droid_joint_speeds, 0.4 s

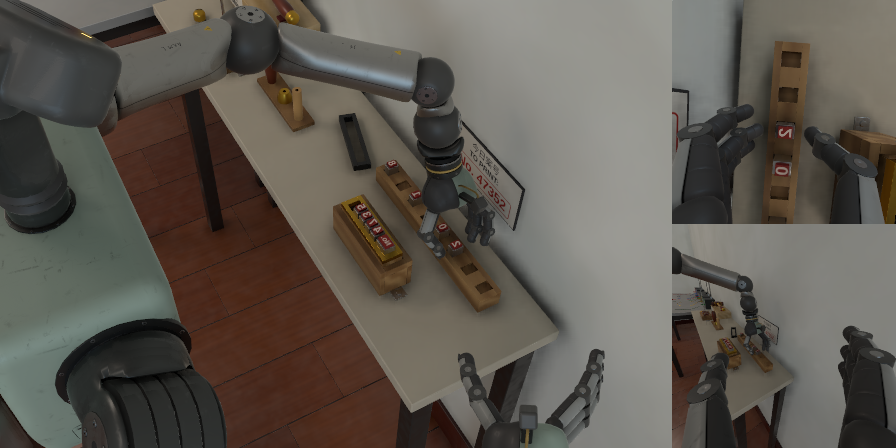R joints -27 53 32 125 -38 24 137, 493 -276 1142, 63 77 -7, 77 -61 20, 126, tips 0 -75 145, 23 74 147, 0 74 147, -23 74 147. L joints 79 22 -93 61 -64 8 130, 654 91 877, 5 -33 -94, -100 -3 -4, 47, tips 0 33 145, 23 -42 147, 0 -32 147, -23 -42 147. Torso joints 782. Base. Camera 82 -603 1989, 28 57 -77, 89 -45 -1

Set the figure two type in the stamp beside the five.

[0.00, 0.00, 0.00, 0.00, 0.00, 0.00, 0.00, 0.00, 0.000, 0.000, 0.000, 0.000, 0.000, 0.000, 0.000, 0.000, 0.000, 0.000, 0.000, 0.000, 0.00, 0.00, 0.00, 0.00, 0.00, 0.00, 0.00, 0.89, 0.000, -0.033, 0.000, 0.000, 0.000, 0.000, 0.000, 0.049, 0.001, 0.000, 0.000, 0.000, 0.000, 0.000, 0.000, 0.000]
